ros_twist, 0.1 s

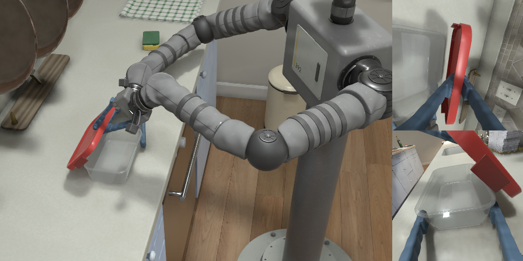R 657 -121 23, 47 82 -34, 87 -49 1, 121. L 723 -59 147, 66 -39 -64, 55 -33 77, 3. Camera 863 1173 1171, -25 -72 -65, -94 33 -1

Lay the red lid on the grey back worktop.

right_twist: {linear: {x: 0.000, y: 0.000, z: 0.000}, angular: {x: 0.00, y: 0.00, z: 0.00}}
right_gripper: {position: 0.100}
left_twist: {linear: {x: 0.095, y: 0.129, z: 0.021}, angular: {x: 0.00, y: 0.00, z: 0.00}}
left_gripper: {position: 0.000}
